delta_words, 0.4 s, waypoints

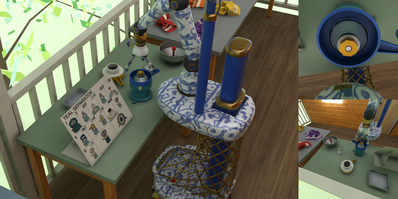R -44 1291 1854, 0 100 0, 94 0 35, 142, tips 0 -82 147, 71 41 146, -71 41 147. Base. Camera 2242, 0 64 77, 100 -1 0

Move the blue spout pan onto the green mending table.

R right 1 down 74 away 1 tipaway 0t500500500i500500500m500500500 B500500500
